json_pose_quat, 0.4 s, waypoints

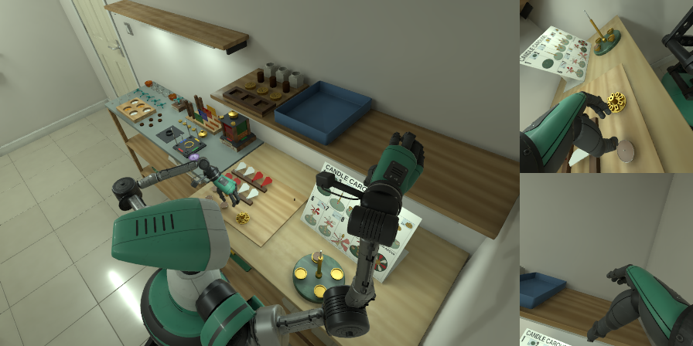R 465 -303 676, 63 44 -64, 73 -4 68, 96, tips 15 -12 123, 21 106 124, 4 106 125, -13 107 122, -28 104 102. L 397 322 74, 1 0 -100, -34 94 0, 43, tips 15 -18 124, 24 -76 125, 7 -76 125, -10 -40 66, -21 -39 60. Base. Camera -23 -514 1133, 43 58 -70, 75 -66 -9
{"right": {"position": [0.465, -0.303, 0.676], "rotation": [0.101, 0.594, 0.684, 0.412], "gripper": 0.096, "thumb": [0.015, -0.012, 0.123], "index": [0.021, 0.106, 0.124], "middle": [0.004, 0.106, 0.125], "ring": [-0.013, 0.107, 0.122], "little": [-0.028, 0.104, 0.102]}, "left": {"position": [0.397, 0.322, 0.074], "rotation": [0.007, -0.173, 0.985, -0.001], "gripper": 0.043, "thumb": [0.015, -0.018, 0.124], "index": [0.024, -0.076, 0.125], "middle": [0.007, -0.076, 0.125], "ring": [-0.010, -0.040, 0.066], "little": [-0.021, -0.039, 0.060]}, "base": [0.000, 0.000, 0.000]}

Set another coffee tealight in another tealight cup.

{"left": {"position": [0.391, 0.359, 0.060], "rotation": [0.002, -0.172, 0.985, 0.000]}}
